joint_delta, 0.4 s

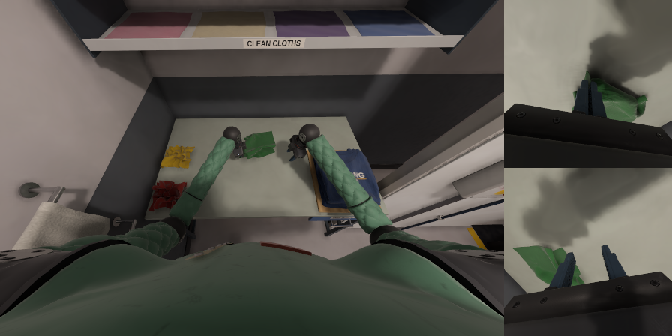R joints 13 29 -25 109 37 -92 -68, 676 -216 910, 16 18 -97, -97 -17 -19, 46. L joints 17 10 -28 93 22 -90 -54, 734 59 838, 15 -17 -97, 98 13 13, 3. Torso joints 920. Base. Head 0 58. Camera 131 -2 1664, 52 0 -85, 0 -100 0

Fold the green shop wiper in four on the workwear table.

R534464492445506493513500 L455530501564501490481497 B500500500 E500499
